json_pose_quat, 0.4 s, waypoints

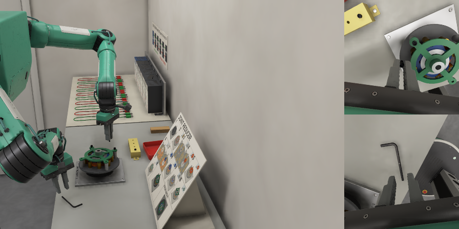R 292 -158 62, 10 9 -99, -78 -61 -13, 22. L 441 126 134, 0 0 -100, -44 -90 0, 8. Base. Camera 609 -1414 843, 6 93 -37, 100 -6 1
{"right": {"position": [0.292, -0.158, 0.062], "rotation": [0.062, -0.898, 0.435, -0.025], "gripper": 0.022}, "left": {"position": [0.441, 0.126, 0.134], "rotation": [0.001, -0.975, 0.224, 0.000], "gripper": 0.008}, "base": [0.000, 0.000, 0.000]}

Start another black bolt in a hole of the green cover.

{"left": {"position": [0.392, 0.075, 0.140], "rotation": [0.001, -0.992, -0.127, 0.001], "gripper": 0.000}}
